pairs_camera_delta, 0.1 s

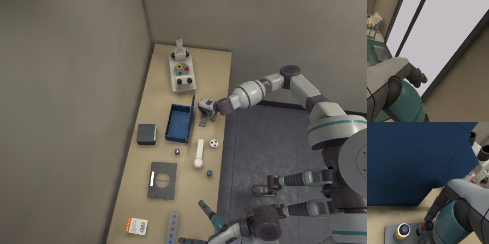R 140 -62 1604, 1 39 92, -71 -64 28, 7, tips 21 39 153, 24 78 155, 9 54 85. L 35 361 868, -76 -22 61, 49 -82 31, 119, tips 21 14 152, 30 -130 154, 6 -130 154. Base. Camera 1518, -2 -38 -92

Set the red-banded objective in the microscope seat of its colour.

R: position x=+1 y=-26 z=-28 rotation rx=+3.9 ry=-1.9 rz=+4.4 grip=-7 thumb thumb_x=+1 thumb_y=+11 thumb_z=-3 index index_x=+1 index_y=-11 index_z=-4 middle middle_x=+0 middle_y=+0 middle_z=-3 | L: position x=+0 y=+0 z=+0 | base forward=+0 left=+0 turn_left=+0.0
